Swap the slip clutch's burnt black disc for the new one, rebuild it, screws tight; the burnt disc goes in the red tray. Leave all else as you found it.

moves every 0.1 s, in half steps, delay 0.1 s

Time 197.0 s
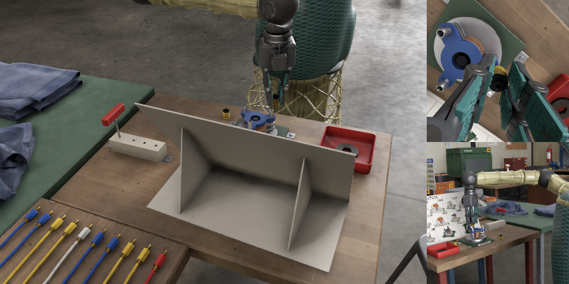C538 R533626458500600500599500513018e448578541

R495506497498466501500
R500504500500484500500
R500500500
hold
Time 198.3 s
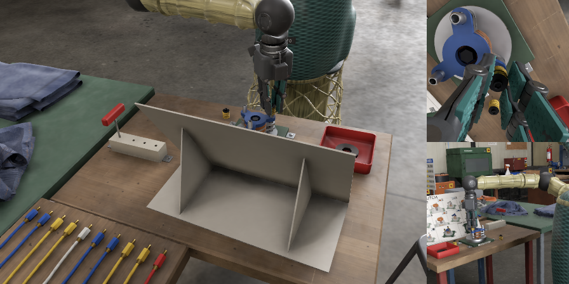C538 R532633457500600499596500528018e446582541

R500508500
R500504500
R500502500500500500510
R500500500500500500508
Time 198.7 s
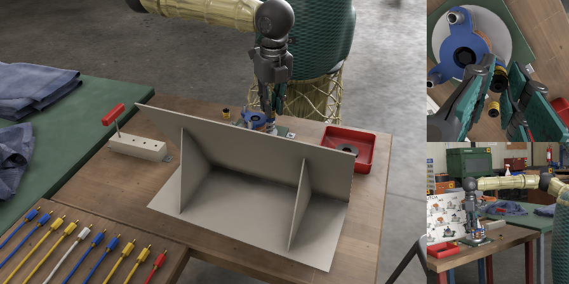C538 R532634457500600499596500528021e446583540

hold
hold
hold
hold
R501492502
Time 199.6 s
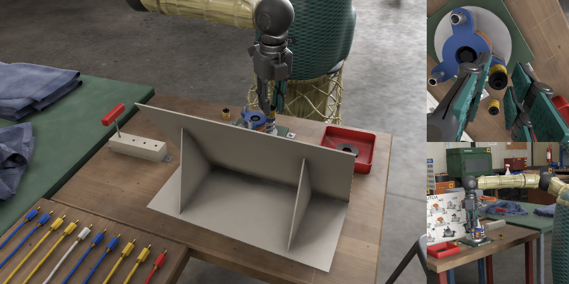C538 R532632457500600499596500528026e446582541

R502500499500502500474
hold
hold
hold
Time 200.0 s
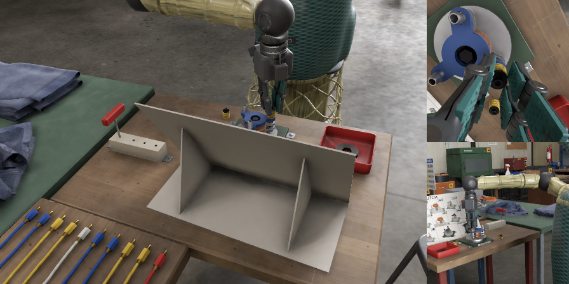C538 R532632457500600499596500527017e447582541

R500498500500506500500
R500500500500544500500e501494502
R500500500500584500500
R500500500500600500500
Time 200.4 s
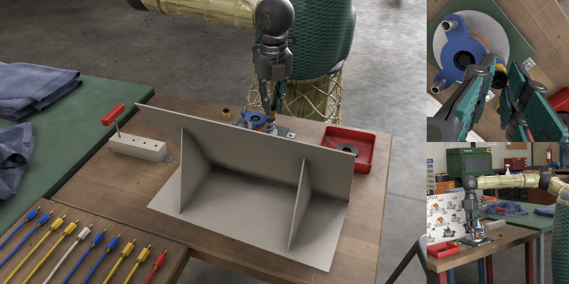C538 R532632457500600499600500495017e447580541

R500500500500604500500
R500500500500604500500
R500500500500602500500e507476504
R500500500500604500500
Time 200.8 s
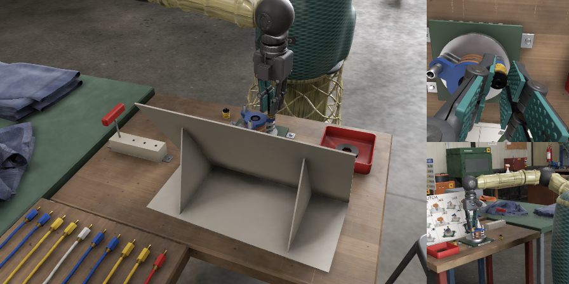C538 R533632457500600499567499426017e448574543

R500500500500604500500
R500500500500604500500
R500500500500604500500
R500500500500604500500
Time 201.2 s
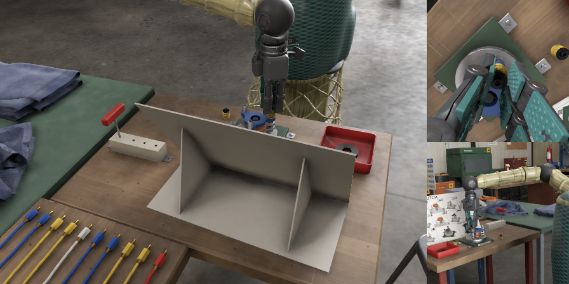C538 R533632457500600499493499400017e451567544

R500500500500604500500
R500500500500604500500
R500500500500604500500
R500500500500604500500
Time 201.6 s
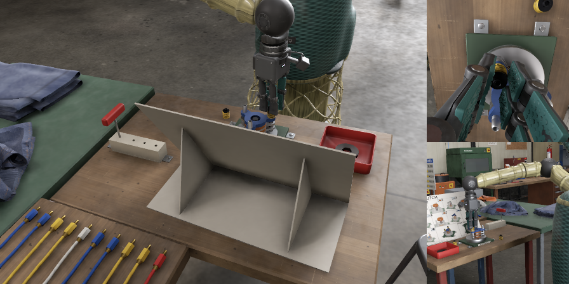C538 R533632457500600499424500435017e454559546

R500500500500604500500
R500500500500604500500e521466509
R500500500500606500500
R500500500500608500500
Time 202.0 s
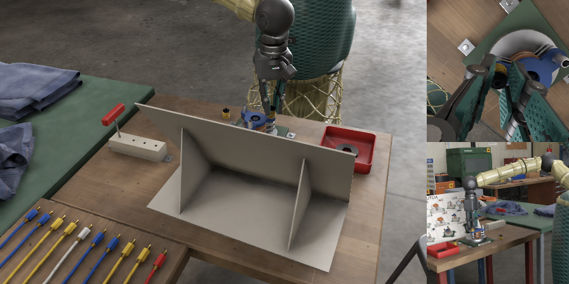C538 R533632457500600499401500510017e459550549

R500500500500608500500
R500500500500610500500
R500500500500608500500
R500500500501608502500
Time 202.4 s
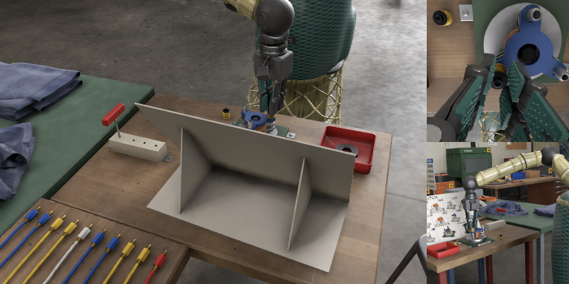C538 R533632457501600499449501586017e466541551

R500500500501610502500
R500500500500610500500
R500500500500608500500
R500500500501608502500
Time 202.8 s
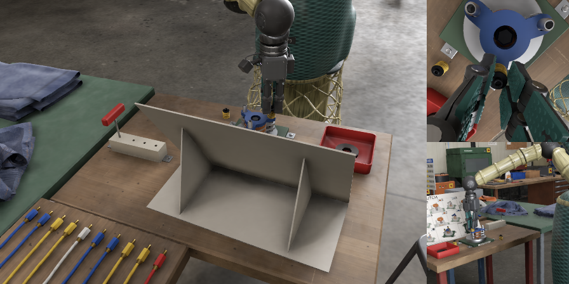C538 R533632457501600499519501598017e477531554

R500500500501610502500
R500498500501596502500
R500498500500554500500
R500498500500516500500
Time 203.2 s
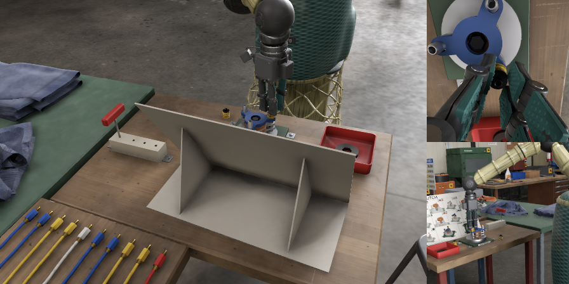C538 R533632457500600499575500566017e489523556

hold
hold
R500498500500500500510
R500498500500500500509
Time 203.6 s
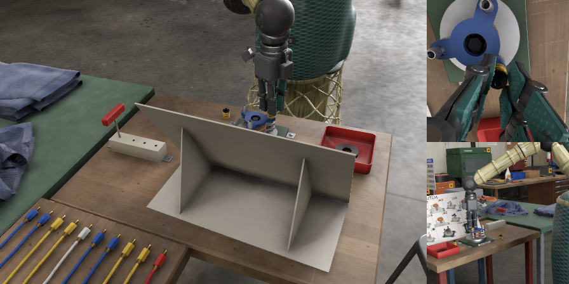C538 R533632457500600499576500566023e489523556

hold
hold
R500500500500486500500
R500500500500444500500
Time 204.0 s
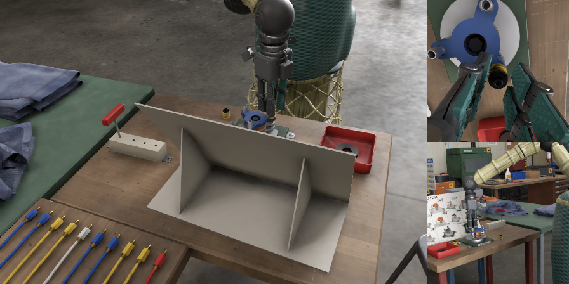C538 R533632457500600499573500569026e488524556

R500500500500406500500
R500502500500392500500
R500502500500392500500
R502500501500392500500
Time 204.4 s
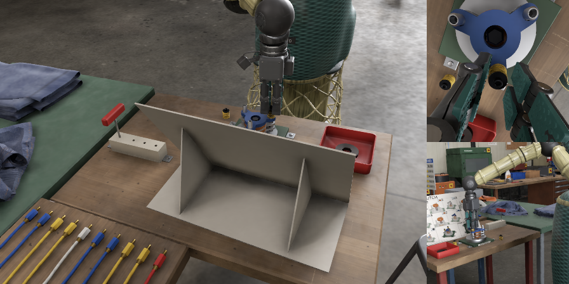C538 R533632457500600499494501600026e475533553

R500500500500392500500
R500500500500390500500
R500500500500390500500
R502502501500392500500
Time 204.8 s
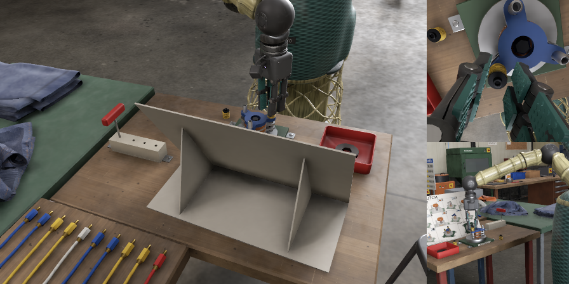C538 R533632457500600499429501570026e464543551

R502502499500392500500
R502500499500390500500
R500500500500392500500
R501500502500394500500
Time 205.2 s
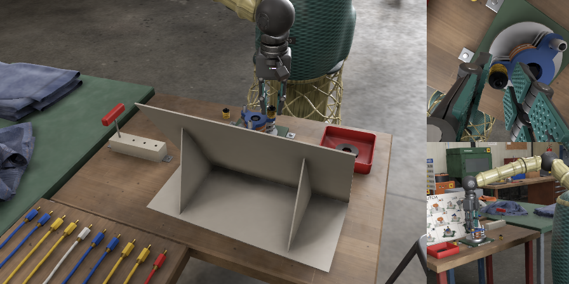C538 R533632457500600499400500495026e457553548

R500500500500396500500
R500500500500396500500
R500500500500396500500
R502500499500396500500
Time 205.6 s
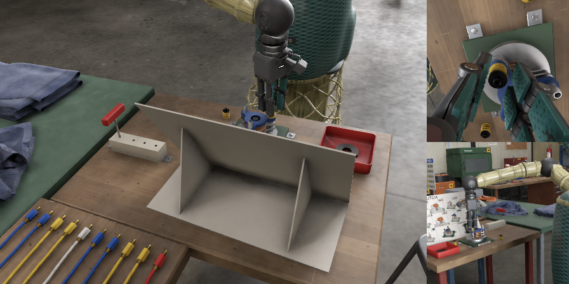C538 R533632457500600499434500425026e452562546

R502500499500396500500
R501502502501398502500
R500500500501396502500
R500500500500396500500
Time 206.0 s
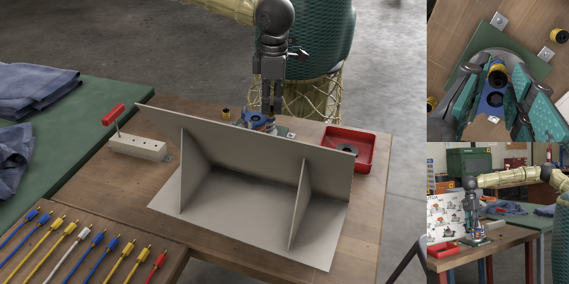C538 R533632457500600499517499401026e450569544

R500500500500396500500
R501500502500396500500
R502498499500396500500
R502500499500396500500
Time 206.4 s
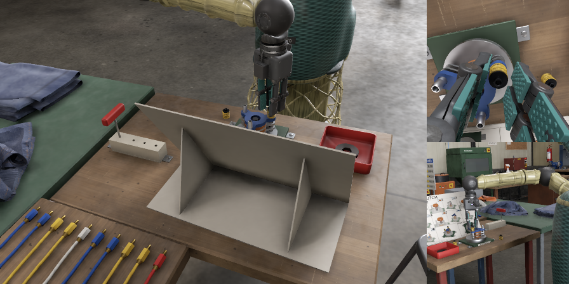C538 R532632457500600499576499435026e448576542

R500500500500396500500
R500500500501396502500
R500500500501396502500
R502500499500416500500
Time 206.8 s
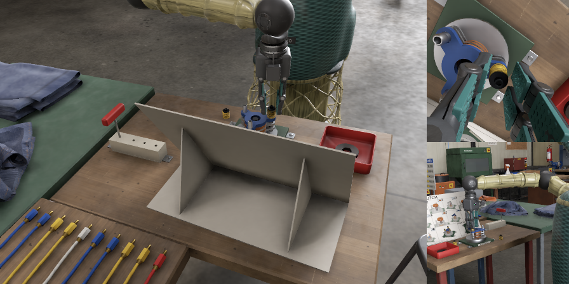C538 R532632457500600499598500517026e447581541

R500502500500458500500
hold
hold
R501498502500500500474
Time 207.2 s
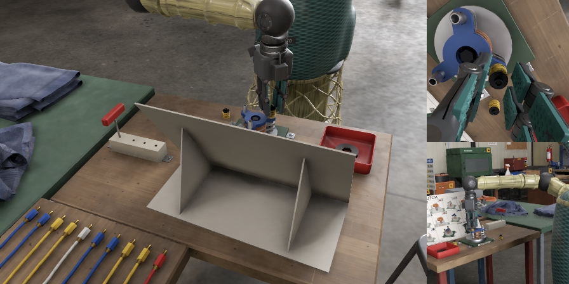C538 R532632457500600499596500528026e447582540

hold
hold
R500500500
R500500500500520500500
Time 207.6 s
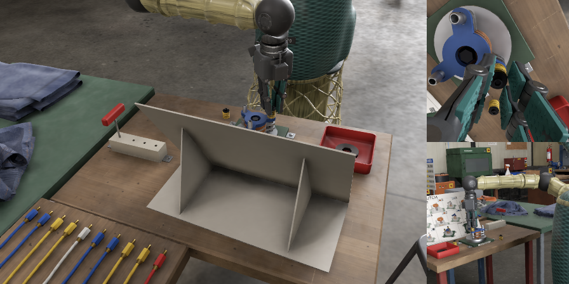C538 R532632457500600499596500528017e446582540

R500500500500562500500
R500500500500592500500e503484503
R500500500500602500500
R500500500500606500500
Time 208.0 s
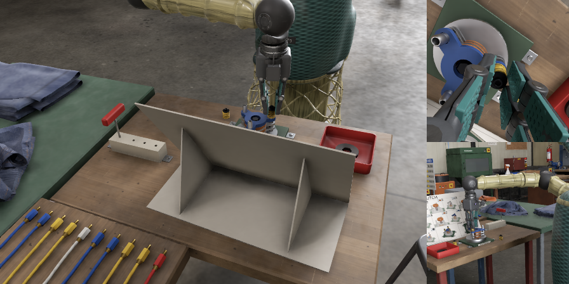C538 R532632457500600499595500468017e447579541

R500500500500604500500
R500500500500604500500
R500500500500604500500
R500500500500604500500
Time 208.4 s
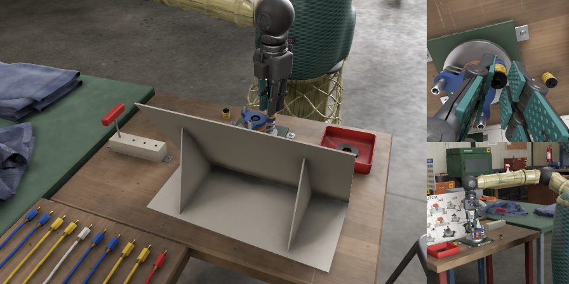C538 R533632457500600499543499410017e449572543

R500500500500604500500
R500500500500604500500e510474506
R500500500500604500500
R500500500502604499500
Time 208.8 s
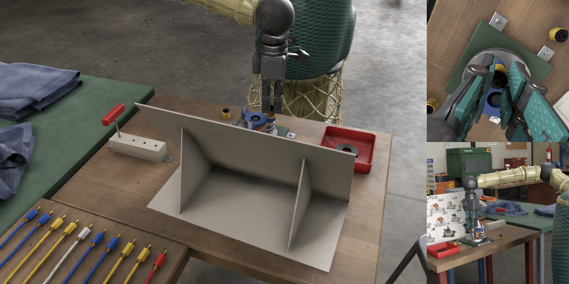C538 R533632457500600499466499406017e451565545

R500500500500604500500
R501500502501604502500
R501500502501604502500
R501500502500602500500
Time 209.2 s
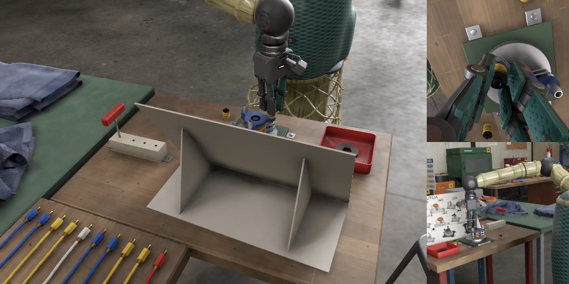C538 R533632457500600499405500468017e455557547

R501500502500604500500
R501500502500608500500
R501500502501608502500
R501500502501608502500
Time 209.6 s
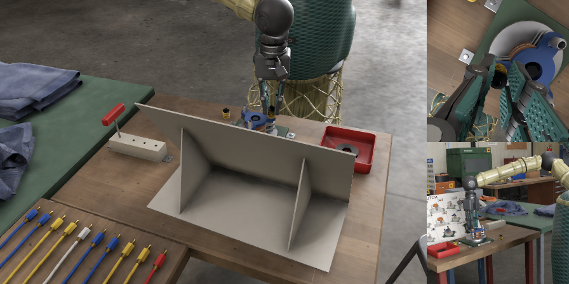C538 R533632457500600499412501547017e460548549

R501500502500610500500
R500500500500610500500
R500500500502608501500
R502500499502608501500
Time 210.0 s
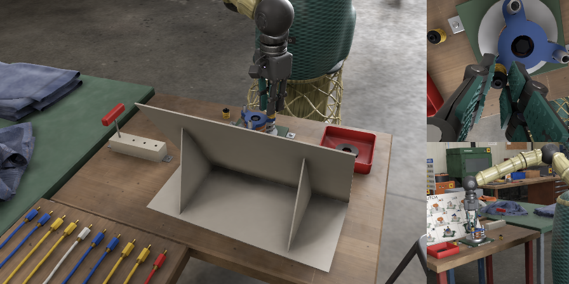C538 R533632457501600500476500597017e469538552

R502500499501610502500
R500500500498610501500
R500500500498608501500
R500500500501608502500
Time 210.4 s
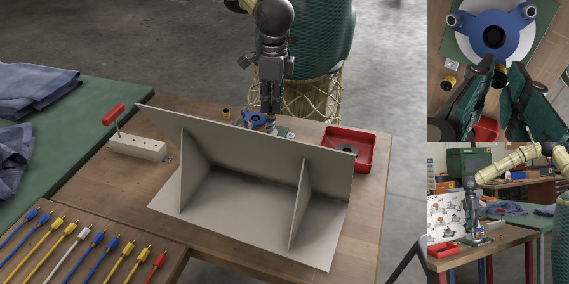C538 R533632457501600499547501588017e481528555

R500498500501580502500
R500498500501536502500
hold
R500498500500500500500
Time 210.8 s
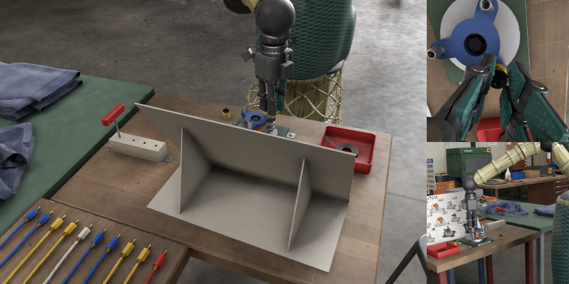C538 R533632457500600499575501566017e488524556

R500498500500500500510
R500498500500500500509
hold
hold
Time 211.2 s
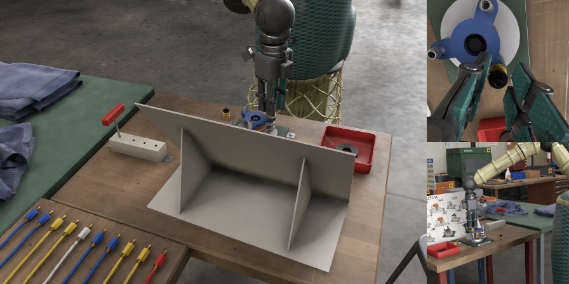C538 R533632457500600499576501565026e488524556

hold
R500500500500470500500
R500500500500426500500
R500502500500398500500
R500502500500390500500
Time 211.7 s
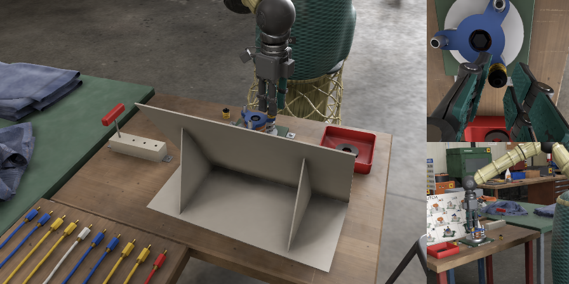C538 R533632457500600499537501593026e479529554

R502500501500392500500
R502500499500392500500
R500502500500392500500
R500502500500390500500
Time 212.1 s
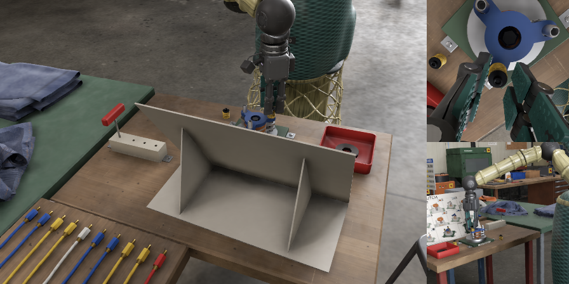C538 R533632457500600499466501594026e467540552

R500500500500390500500
R500500500500392500500
R502500501501390502500
R501500502501392502500
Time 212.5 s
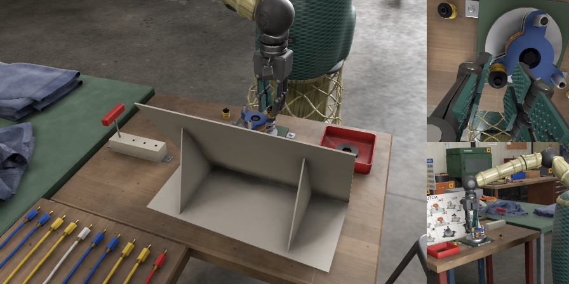C538 R533632457500600499407501538026e459550549

R500500500502394499500
R500500500502394499500
R502502499500394500500
R502500499500396500500
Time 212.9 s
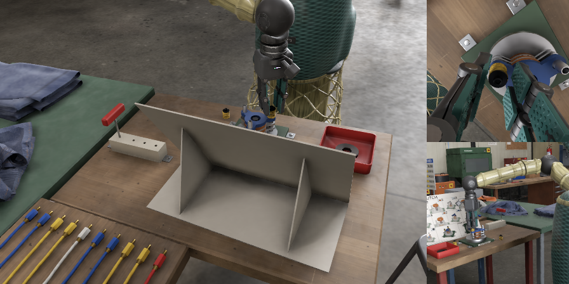C538 R533632457500600499409500458026e454559546

R500500500500398500500
R500500500500396500500
R500500500500396500500
R500500500500396500500
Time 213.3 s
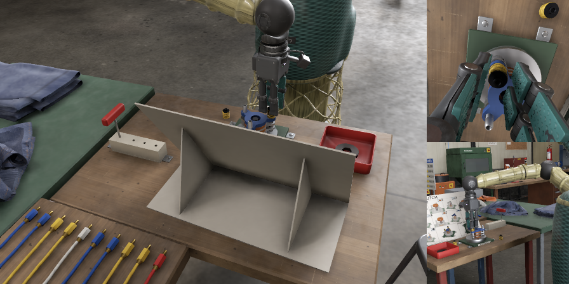C538 R533632457500600499476499403026e450567544

R500500500500396500500
R500500500500398500500
R502500501500396500500
R502500499501396502500
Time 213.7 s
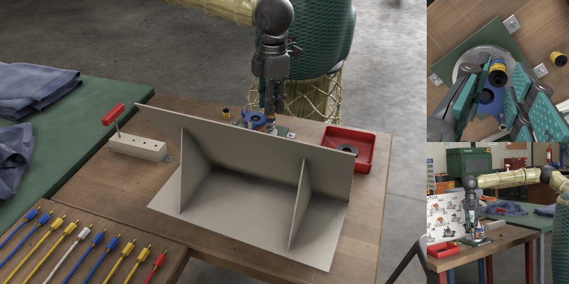C538 R532632457500600499543499410026e448573543

R500500500501396502500
R502500499500396500500
R500500500500396500500
R500500500500396500500
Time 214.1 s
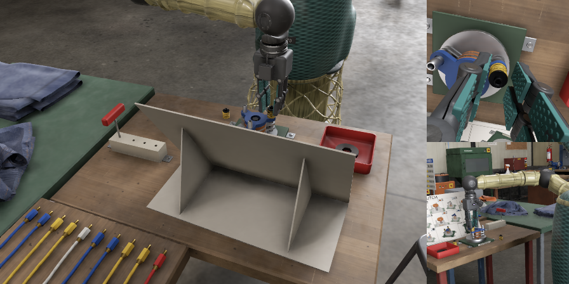C538 R532632457500600499597500477026e447579541

R500500500500398500500e496528493
R501500502500432500500
R500500500500474500500
hold
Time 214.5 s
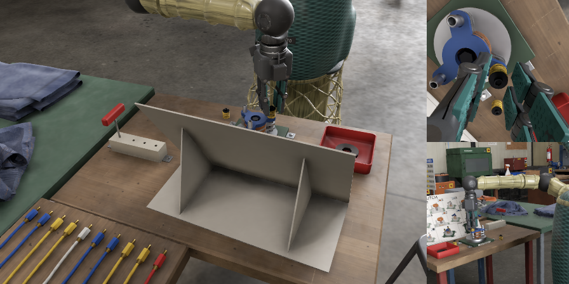C538 R532632457500600499596500528026e446583540

R502500499501500502474
hold
hold
hold
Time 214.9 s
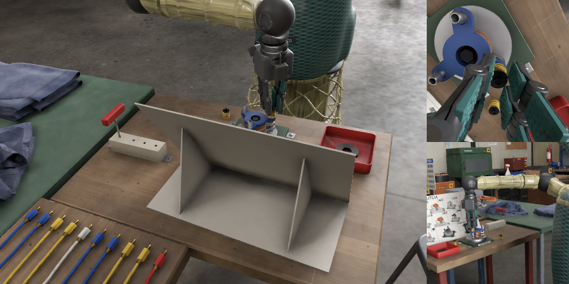C538 R532632457500600499596501528017e447583540

R500500500500504500500
R500500500500536500500
R500500500500578500500
R500500500500600500500
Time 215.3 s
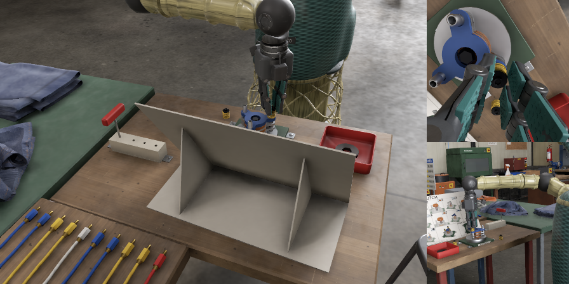C538 R532632457500600500600500499017e447581541

R500500500500604500500e504480505
R501500502500604500500
R501500502500604500500
R501500502500604500500
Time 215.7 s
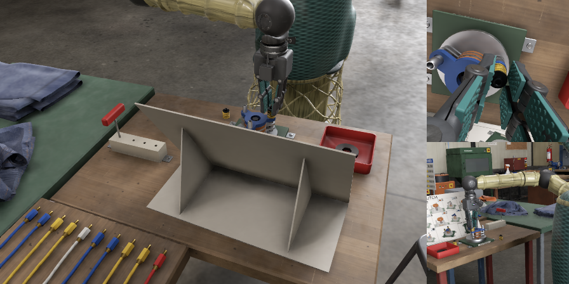C538 R532632457500600499569500428017e448575542

R500500500500604500500
R500500500500604500500
R500500500500604500500e510474506
R501500502500604500500
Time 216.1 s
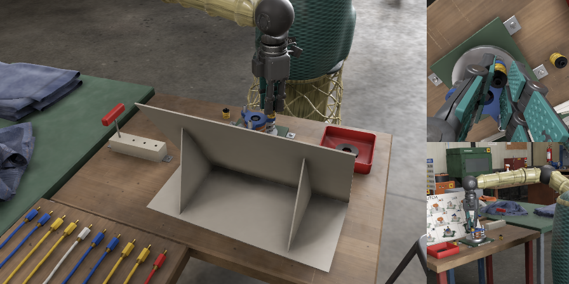C538 R533632457500600499507499400017e450569544

R501500502500604500500
R500500500501604502500
R500500500501604502500
R500500500500604500500
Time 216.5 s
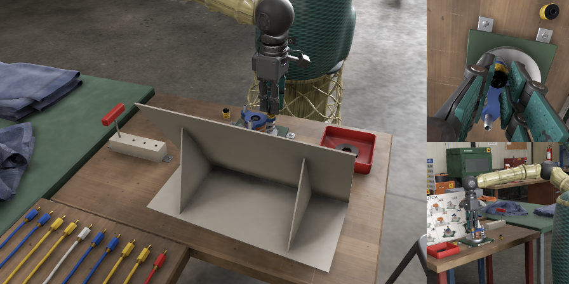C538 R533632457500600499426500432017e453561546

R500500500500604500500
R500500500500604500500
R500500500500606500500
R500500500500608500500
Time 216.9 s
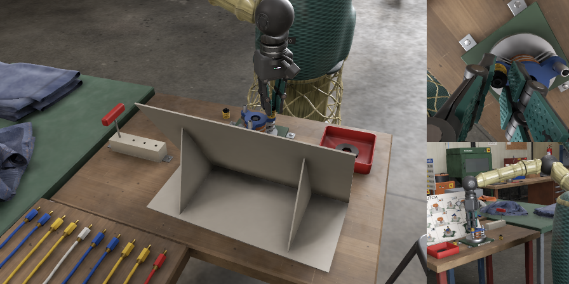C538 R533632457501600499400501495017e457553548

R500500500501610502500
R502500499501608502500
R502500499501608502500
R500500500500610500500
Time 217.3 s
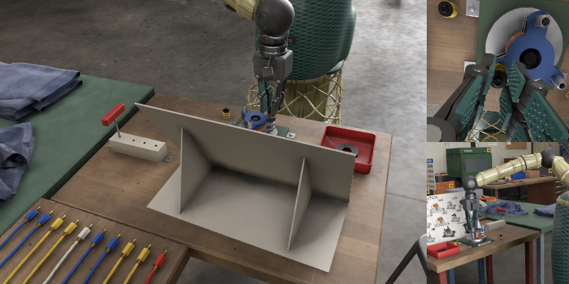C538 R533632457500600499437501578017e465543551

R500500500500610500500
R500500500501608502500
R500500500501610502500e551456511
R500500500501610502500
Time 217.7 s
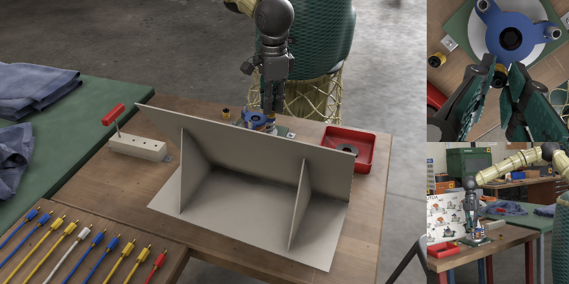C538 R533632457500600499515501599017e475533553

R500498500500610500500
R500498500501602502500
R500498500501562502500
R500498500501522502500
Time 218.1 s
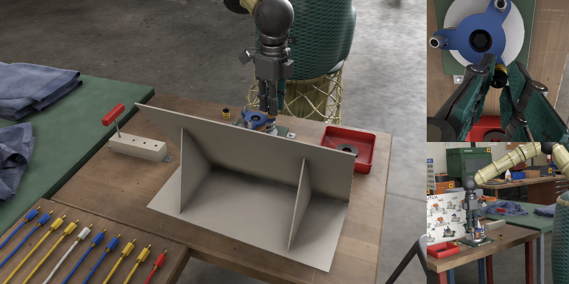C538 R533632457500600500573500569017e486525556

hold
hold
R500498500498500501510
R500498500498500501509
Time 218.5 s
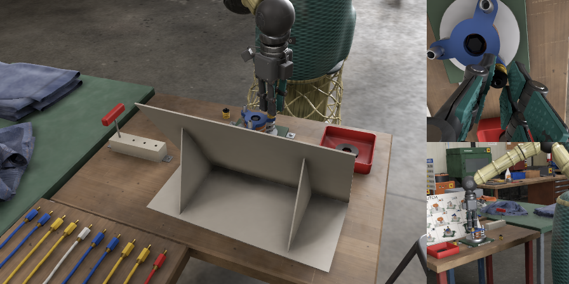C538 R533632457500600499576501565023e486525556

hold
hold
R500500500500492500500
R501500502500452500500
